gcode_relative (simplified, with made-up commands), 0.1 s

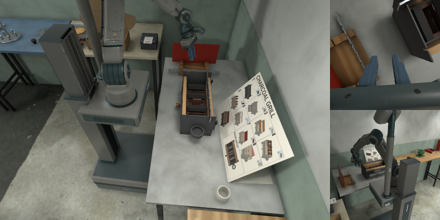R 411 261 192, 30 -14 -94, -34 -94 3, 24. Base. Camera 373 -680 857, -8 63 -77, 99 12 0

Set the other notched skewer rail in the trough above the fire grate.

G91 G1 X-7.2 Y20.3 Z-6.8 A0.3 B0.5 C5.7 S23.9
